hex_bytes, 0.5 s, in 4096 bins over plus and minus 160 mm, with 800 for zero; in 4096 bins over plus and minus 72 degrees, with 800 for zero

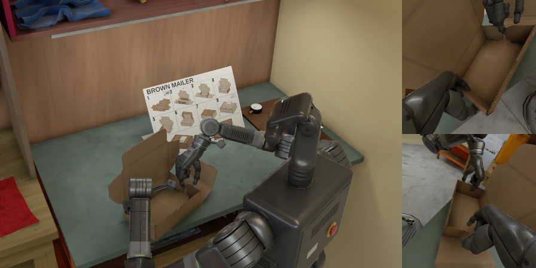R -10 1177 1286, 6 98 -21, -85 -6 -53, 18, tips 15 23 124, 15 70 126, 6 43 73, -10 40 71, -21 39 63. L -160 1187 1108, 9 98 -16, 37 -19 -91, 22, tips 15 -22 124, 14 -75 125, 7 -43 73, -10 -40 66, -22 -39 60. Base. Camera 2097, 2 59 80, 100 -3 0

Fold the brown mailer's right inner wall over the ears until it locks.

7474CA4897E272D7D4CFC80080080080080080080080C80C8017FA7D77F78017D48008057FF800800800BB68038137FE8107F87FF7FB7FE80F800800800800800800800800800
